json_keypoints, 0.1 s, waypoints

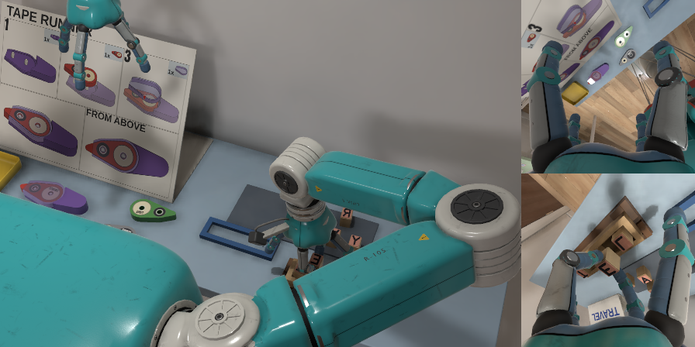R 371 -288 879, 0 -17 -99, 100 -4 1, 22, tips 0 -18 123, 82 0 119, 0 18 123, -82 0 119. L 450 105 1140, 0 0 -100, 0 -100 0, 126, tips 0 73 123, 73 0 123, 0 -73 123, -73 0 123. Camera -290 -435 1809, 64 24 -73, 35 -94 0
{"right": {"points": [371.3, -267.7, 997.2, 350.1, -287.1, 878.8, 392.3, -288.6, 879.1], "thumb": [0.0, -17.6, 122.7], "index": [82.1, 0.0, 118.8], "middle": [0.0, 18.1, 122.9], "ring": [-82.2, 0.0, 118.8]}, "left": {"points": [450.7, 105.5, 1259.8, 450.5, 32.4, 1139.8, 450.4, 178.5, 1139.8], "thumb": [0.0, 72.7, 123.1], "index": [72.8, 0.0, 123.1], "middle": [0.0, -72.8, 123.1], "ring": [-72.8, 0.0, 123.1]}}

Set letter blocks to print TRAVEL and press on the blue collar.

{"right": {"points": [372.1, -268.5, 993.4, 357.6, -287.8, 875.0, 385.8, -288.9, 875.1], "thumb": [0.0, -14.2, 121.2], "index": [82.9, 0.0, 118.3], "middle": [0.0, 11.4, 120.2], "ring": [-82.9, 0.0, 118.3]}, "left": {"points": [450.9, 105.6, 1260.1, 451.0, 32.5, 1140.1, 450.4, 178.6, 1140.1]}}
